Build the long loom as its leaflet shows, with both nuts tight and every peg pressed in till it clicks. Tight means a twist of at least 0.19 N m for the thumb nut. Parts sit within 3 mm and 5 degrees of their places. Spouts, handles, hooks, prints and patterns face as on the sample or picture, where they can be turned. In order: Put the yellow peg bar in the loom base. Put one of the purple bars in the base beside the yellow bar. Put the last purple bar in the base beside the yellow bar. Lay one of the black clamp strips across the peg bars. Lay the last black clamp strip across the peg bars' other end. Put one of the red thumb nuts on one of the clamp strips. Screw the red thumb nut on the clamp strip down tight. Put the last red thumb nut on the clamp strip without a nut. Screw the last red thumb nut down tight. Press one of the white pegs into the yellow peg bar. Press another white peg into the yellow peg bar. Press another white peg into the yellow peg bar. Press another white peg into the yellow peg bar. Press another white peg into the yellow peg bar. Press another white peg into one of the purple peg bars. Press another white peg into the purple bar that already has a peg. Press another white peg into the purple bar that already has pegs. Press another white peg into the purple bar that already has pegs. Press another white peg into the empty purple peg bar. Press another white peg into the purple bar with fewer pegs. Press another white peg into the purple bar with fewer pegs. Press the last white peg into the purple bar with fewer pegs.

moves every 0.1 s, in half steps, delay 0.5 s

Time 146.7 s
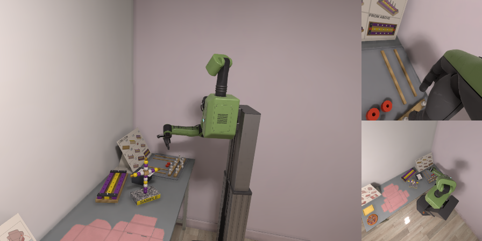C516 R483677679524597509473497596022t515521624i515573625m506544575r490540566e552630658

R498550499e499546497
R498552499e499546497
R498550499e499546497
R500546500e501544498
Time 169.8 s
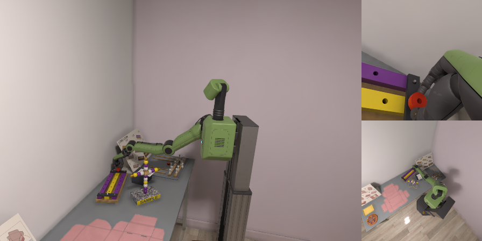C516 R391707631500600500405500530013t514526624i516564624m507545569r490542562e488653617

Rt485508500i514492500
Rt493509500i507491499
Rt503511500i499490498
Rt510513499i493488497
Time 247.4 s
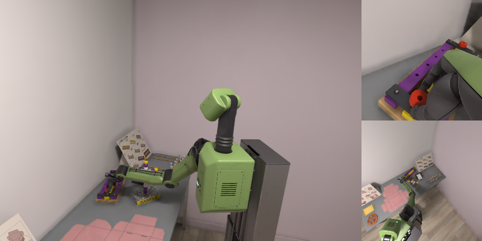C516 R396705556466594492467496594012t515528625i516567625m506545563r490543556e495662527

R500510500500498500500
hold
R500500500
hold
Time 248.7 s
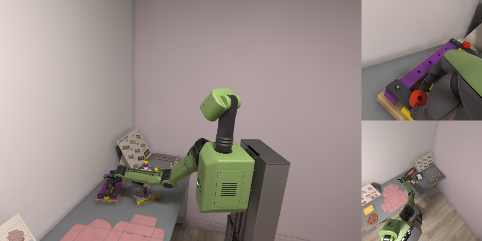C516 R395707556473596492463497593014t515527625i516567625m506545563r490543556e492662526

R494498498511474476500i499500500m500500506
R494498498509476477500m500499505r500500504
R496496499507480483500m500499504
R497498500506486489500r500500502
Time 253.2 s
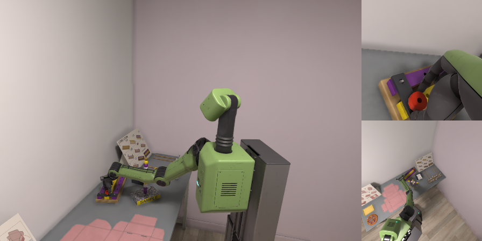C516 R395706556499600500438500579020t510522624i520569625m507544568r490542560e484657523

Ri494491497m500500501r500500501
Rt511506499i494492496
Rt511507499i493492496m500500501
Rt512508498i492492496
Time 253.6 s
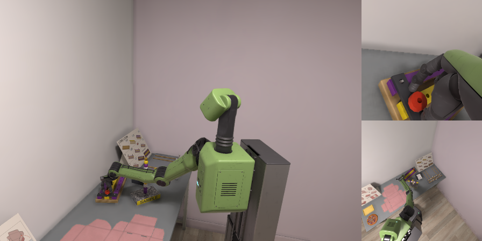C516 R395706556499600500438500579006t497531624i532560625m507544570r490541562e484657523

Rt512508497i492491496
Rt512509497i493491496
Rt511511496i494489496r500500501
Rt509512497
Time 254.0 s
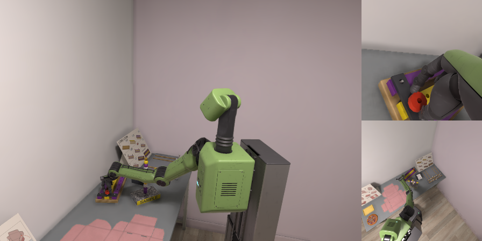C516 R395706556499600500438500579006t501531625i529560625m507544571r490541563e484657523

Rt503499500i496501500
Rt501496500i498503500
Rt500494500i499505500
Rt498496500i502504500
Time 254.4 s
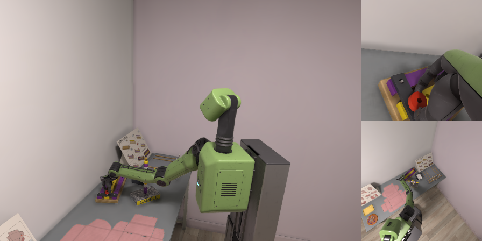C516 R395707556499600500438500579012t509527624i521564625m507544571r490541563e484657523

Rt492499500i508501500
Rt486504500i514497500
Rt484508500i515493500
Rt489509500i510492500
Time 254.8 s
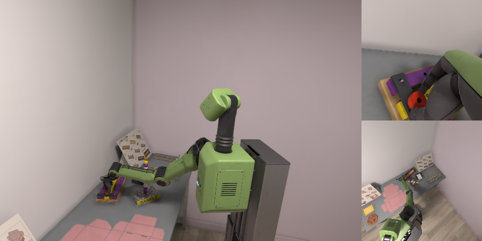C516 R395707556499600500438500579016t514525625i515566625m507544571r490541564e484657523

Rt499510500i502490499
Rt507513499i495488497
Rt510513498i492487496
Rt510506500i494492498
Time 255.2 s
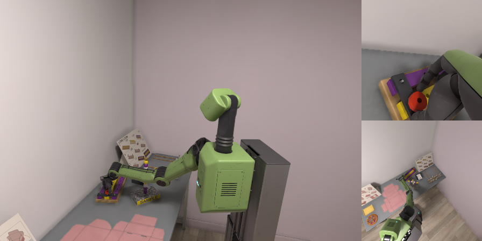C516 R395706556499600500438500579020t507522625i523569625m507544571r490541564e484657523

Rt510505500
Rt511505499i494493497
Rt511506498i493493496
Rt512507498i493493496
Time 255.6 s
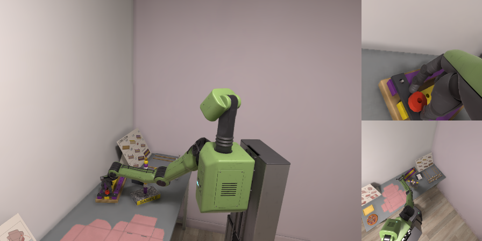C516 R395706556499600500438500579003t499533625i531558624m507544571r490541564e484657523

Rt512509497i493492496
Rt512510497i494491497
Ri494490497
Rt508512497
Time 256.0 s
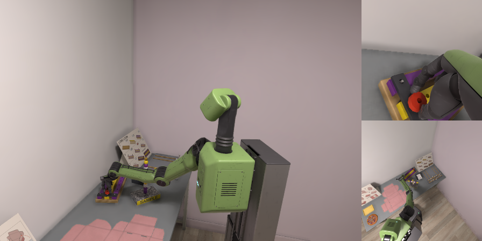C516 R395706556499600500438500579005t502532625i528559625m507544571r490541564e484657523

Rt502498500i497503500
Rt500495500i499505500
Rt499494500i500506500
Rt494497500i505503500
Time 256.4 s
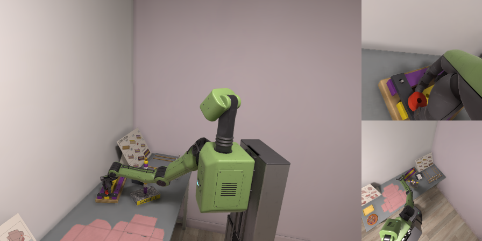C516 R395707556499600500438500579012t510527625i520564625m507544571r490541564e484657523

Rt488501500i512499500
Rt484506500i516494500
Rt486508500i513492500
Rt495510499i505491499
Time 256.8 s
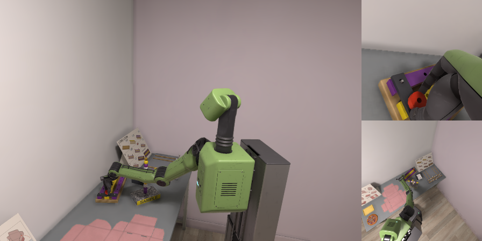C516 R395707556499600500438500579016t514524625i515567625m507544571r490541564e484657523

Rt505512499i497489498
Rt510514499i492487497
Rt511507500
Ri494492497
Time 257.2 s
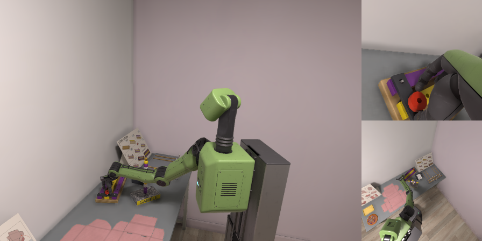C516 R395706556499600500438500579018t503523625i526568625m507544571r490541564e484657523

Rt511506499
Rt511506498i494493496
Rt512507498i493492496
Rt513508497i493492496
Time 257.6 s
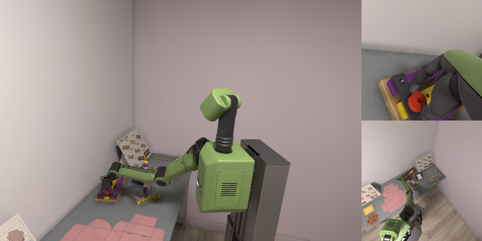C516 R395707556499600500438500579002t500534624i530558625m507544571r490541564e484657523

Rt512509497i493491496
Rt512511497i494490497
Rt510512497
Rt504499500i496502500
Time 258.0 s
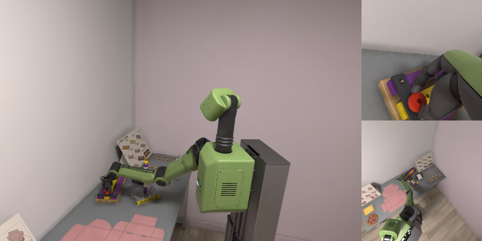C516 R395706556499600500438500579006t502531624i527560625m507544571r490541564e484657523

Rt502496500i498504500
Rt501495500i499505500
Rt498497500i503504500
Rt491500500i510500500
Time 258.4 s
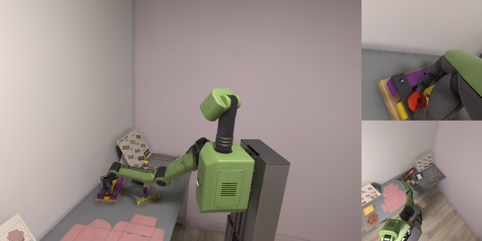C516 R395707556499600500438500579013t510526624i519564625m507544571r490541564e484657523

Rt485505500i515495500
Rt484508500i515492500
R500500500t491509499i508492499
Rt501511499i500490498
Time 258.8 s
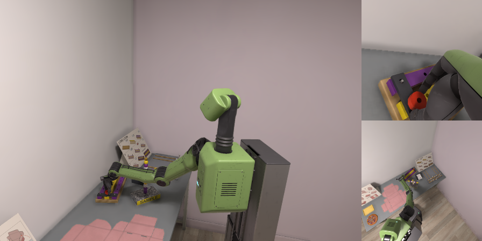C516 R395707556499600500438500579018t514523625i515568625m507544571r490541564e484657523

Rt509513499i494488497
Rt510512499i492488497
Rt511506500i494491497
Ri494492497
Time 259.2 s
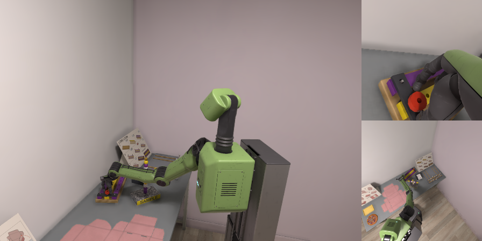C516 R395706556499600500438500579015t500525625i530566626m507544571r490541564e484657523

Rt512506499i494492496
Rt512507498i492492496
Rt513508498i492492496
Rt513509497i492491496
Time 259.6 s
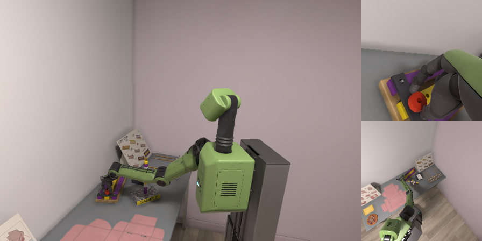C516 R395707556499600500438500579003t499533624i530559625m507544571r490541564e484657523

Rt513510497i494490496
Rt511511497i495489497
Rt509512497
Rt502497500i498502500
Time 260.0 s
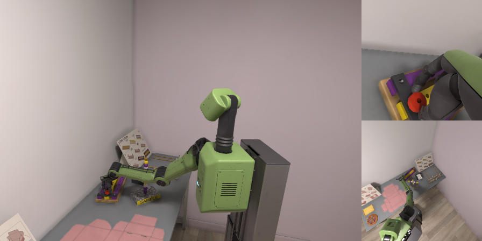C516 R395707556499600500438500579008t502530624i527561625m507544571r490541564e484657523

Rt500494500i500505500
Rt498495500i502505500
Rt492498500i507502500
Rt486503500i513498500
